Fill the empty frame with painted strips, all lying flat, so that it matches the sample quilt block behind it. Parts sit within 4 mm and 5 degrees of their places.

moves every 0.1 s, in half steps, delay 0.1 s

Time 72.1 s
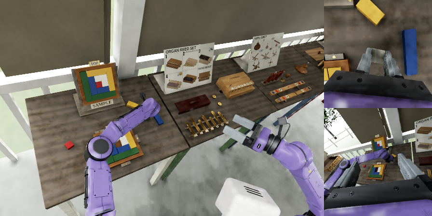C550 R596630346425526561566525571094e694664273 L525736412490592537597500525032e483675325

L398460382497480499500e365470433
L388484369497478499500e364478418
L387500367497476499500e373486409
L397514376498478501500e392500410
L411526391496480502500e411508416
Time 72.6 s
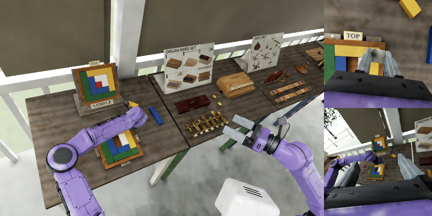C550 R596630346425526561566524571094e694664273 L505729388486592536592499539032e457668311

L436534421498486501500
L459538452498490501500
L481528476498494501500
hold
L498506496
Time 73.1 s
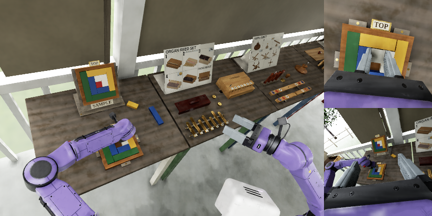C550 R596630345425526561566524571094e694664273 L494735375482593533589500546032e444670299

hold
hold
hold
L501500502493500495500
L501500502486500491500
L501500502486500491500
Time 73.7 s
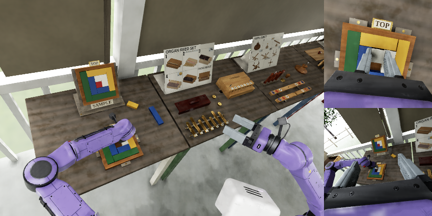C550 R596630345425526561566524571094e694664273 L494736375483593532588500547032e444670299

hold
hold
hold
L500500500
L498502501
L498506501
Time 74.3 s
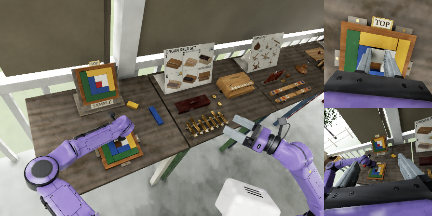C550 R596630345425526561566524571094e694664273 L494736375486595527588500547032e445670300

L498510501498500501500
L500512500
L500514500
L499514503
L499514503
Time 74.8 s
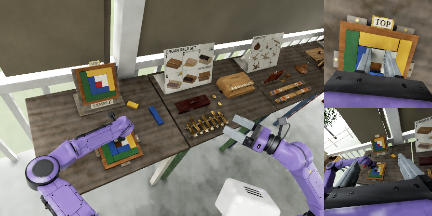C550 R596630346425526561566524571094e694664273 L494738375486595526588500547032e445671300

L499512503
L498508501500500500510
L498504501500500500508
hold
hold
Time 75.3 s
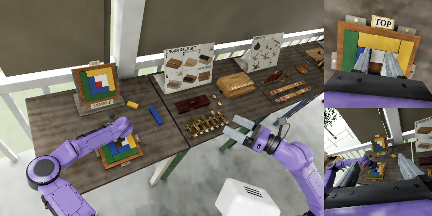C550 R596630345425526561566524571094e694664273 L494740375486595526588500547040e445671301

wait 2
L497484499500498500500
L489468497502496499509
L458458488502490499500
L424460479503486501500
L387468469501480502500
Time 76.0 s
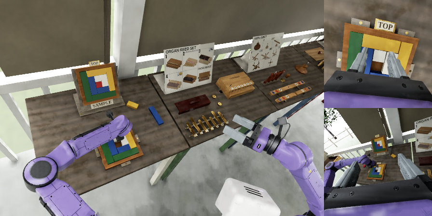C550 R596630346425526561566524571094e694664273 L492736375485595527587500548049e444670299

L366480464501478502500
L355490461501476502500
L352496463502474504500
L353500462502474504500
L356502463502474504500
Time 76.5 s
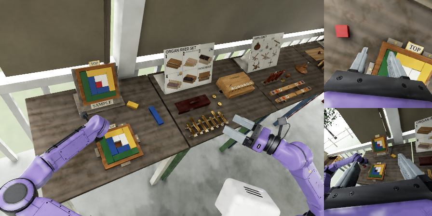C550 R596630345425526561566524571094e694664273 L463732367480595525578500563049e434672282

L370508464501478502500
L388510471501480502500
L418514477501486502500
L445514486501490502500
L471512493501494502500
